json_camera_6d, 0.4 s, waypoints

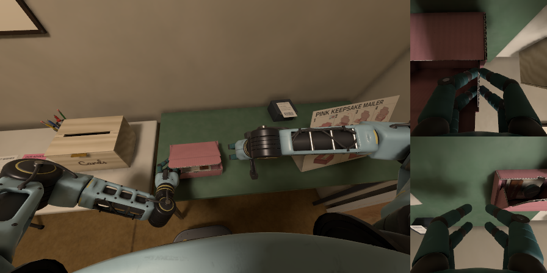R 135 59 582, -4 18 98, -100 8 -5, 22, tips 19 -19 131, 19 19 131, -19 19 131, -19 -19 131. L -147 118 648, -9 -47 88, -100 6 -6, 0, tips 18 6 130, 19 -6 130, -19 -6 130, -19 6 130. Base. Head -8 55. Camera 703, 0 -57 -82
{"right": {"position": [0.135, 0.059, 0.582], "rotation": [0.085, 0.980, -0.180, -0.996, 0.077, -0.053], "gripper": 0.022, "thumb": [0.019, -0.019, 0.131], "index": [0.019, 0.019, 0.131], "middle": [-0.019, 0.019, 0.131], "ring": [-0.019, -0.019, 0.131]}, "left": {"position": [-0.147, 0.118, 0.648], "rotation": [0.024, 0.881, 0.472, -0.996, 0.061, -0.064], "gripper": 0.000, "thumb": [0.018, 0.006, 0.130], "index": [0.019, -0.006, 0.130], "middle": [-0.019, -0.006, 0.130], "ring": [-0.019, 0.006, 0.130]}, "base": [0.000, 0.000, 0.000], "head": [-0.137, 0.960]}

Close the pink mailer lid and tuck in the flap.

{"right": {"position": [0.068, 0.069, 0.546], "rotation": [0.095, 0.905, -0.414, -0.995, 0.079, -0.054], "gripper": 0.021, "thumb": [0.019, -0.019, 0.131], "index": [0.019, 0.019, 0.131], "middle": [-0.019, 0.020, 0.131], "ring": [-0.019, -0.019, 0.131]}, "left": {"position": [-0.147, 0.118, 0.648], "rotation": [0.023, 0.881, 0.472, -0.996, 0.060, -0.064], "gripper": 0.000, "thumb": [0.018, -0.015, 0.118], "index": [0.019, 0.028, 0.104], "middle": [-0.019, 0.029, 0.103], "ring": [-0.019, -0.028, 0.103]}, "base": [0.000, 0.000, 0.000], "head": [-0.136, 0.960]}
